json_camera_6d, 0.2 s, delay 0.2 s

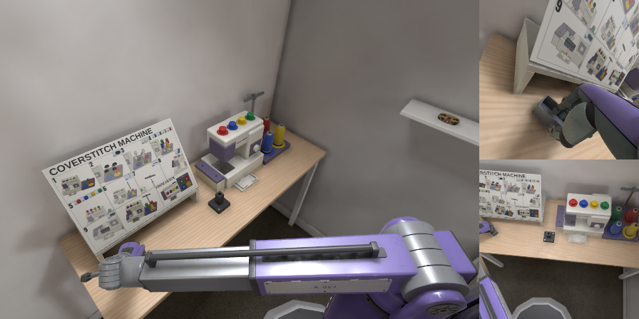R -374 358 871, -9 71 70, -13 -70 70, 17, tips 15 31 122, 23 63 123, 6 64 123, -9 31 78, -18 32 70. Base. Camera 921, 8 -74 -66
{"arm": {"position": [-0.374, 0.358, 0.871], "rotation": [-0.988, 0.027, -0.151, -0.126, -0.702, 0.701], "gripper": 0.017, "thumb": [0.015, 0.031, 0.122], "index": [0.023, 0.063, 0.123], "middle": [0.006, 0.064, 0.123], "ring": [-0.009, 0.031, 0.078], "little": [-0.018, 0.032, 0.070]}, "base": [0.000, 0.000, 0.000]}

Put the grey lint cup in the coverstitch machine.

{"arm": {"position": [-0.374, 0.365, 0.878], "rotation": [-0.988, 0.026, -0.152, -0.126, -0.702, 0.701], "gripper": 0.001, "thumb": [0.015, 0.041, 0.122], "index": [0.023, 0.055, 0.121], "middle": [0.006, 0.056, 0.123], "ring": [-0.009, 0.031, 0.077], "little": [-0.018, 0.032, 0.071]}, "base": [0.000, 0.000, 0.000]}
